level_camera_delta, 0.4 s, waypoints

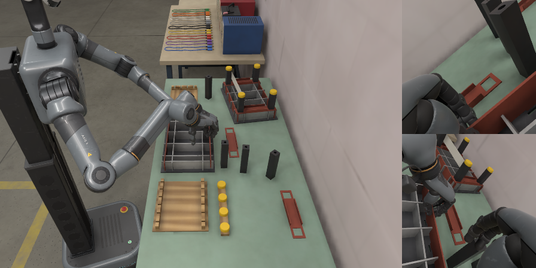R -6 825 962, 0 100 1, 70 -1 72, 68, tips 17 4 124, 27 89 125, 6 89 124, -16 89 121. L 38 973 1148, 5 100 -3, -100 5 8, 0, tips 17 -38 123, 24 -53 125, 6 -53 124, -13 -51 121. Base. Camera 1044, 0 64 76, 100 1 0

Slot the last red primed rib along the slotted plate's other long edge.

R499500500500500500501t500500500i500500500m500500500r500500500 L500505500t504477490i499515493m500506497r500503499 B499500500
